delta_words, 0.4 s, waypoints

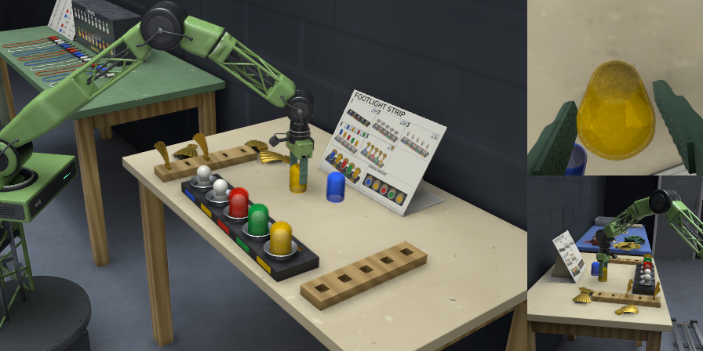R 112 913 1838, 0 100 0, -33 0 95, 68. Base. Camera 959, 0 44 90, 100 0 0

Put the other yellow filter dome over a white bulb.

R left 1 up 7 near 1 tipaway 0 close 15
